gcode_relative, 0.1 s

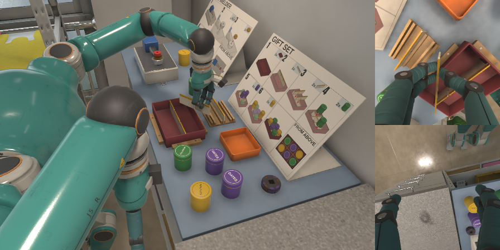R 292 -294 1071, 0 0 -100, 0 100 0, 126, tips 0 -75 146, 12 74 147, -12 74 147. L 498 185 955, 7 10 -99, -68 -72 -12, 0, tips 0 8 145, 12 -6 146, -12 -6 146. Base. Camera 338 -568 1517, 11 75 -65, 99 -14 0

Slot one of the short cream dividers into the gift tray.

T2 G91 G1 X-3.8 Y-1.1 Z-0.2 A0.0 B0.3 C4.1 S0.0
